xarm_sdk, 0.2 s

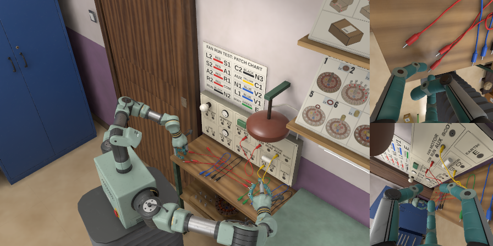R 579 -234 210, 55 84 0, 0 0 -100, 39, tips 0 -28 146, 24 14 146, -24 14 147. L 469 294 47, 15 -21 -97, 55 -79 26, 29, tips 0 -29 102, 16 -10 146, -17 -10 147. Base. Camera -242 -1092 1551, 36 69 -63, 85 -51 -7
right.set_servo_cartesian([579.2, -233.6, 209.5, -90.0, -0.3, -33.3])
right.set_gripper_position(235)
right.move_thumb(0.0, -27.6, 146.3)
right.move_index(24.4, 13.6, 146.5)
right.move_middle(-23.7, 13.6, 146.8)
left.set_servo_cartesian([468.8, 294.0, 47.1, 165.0, -0.1, 34.7])
left.set_gripper_position(173)
left.move_thumb(0.0, -28.9, 102.4)
left.move_index(16.5, -9.5, 146.5)
left.move_middle(-16.9, -9.7, 146.8)
base.move(0.0, 0.0, 0.0)

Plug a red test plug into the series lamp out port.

right.set_servo_cartesian([579.2, -233.5, 209.7, -89.9, -0.2, -33.3])
right.set_gripper_position(237)
right.move_thumb(0.0, -27.7, 146.3)
right.move_index(24.1, 13.9, 146.2)
right.move_middle(-23.7, 13.0, 146.2)
left.set_servo_cartesian([465.2, 277.9, 28.9, 165.0, -0.1, 46.7])
left.set_gripper_position(172)
left.move_thumb(0.0, -28.8, 102.5)
left.move_index(16.2, -9.1, 146.9)
left.move_middle(-16.8, -9.7, 146.9)
base.move(0.1, 0.0, 0.0)
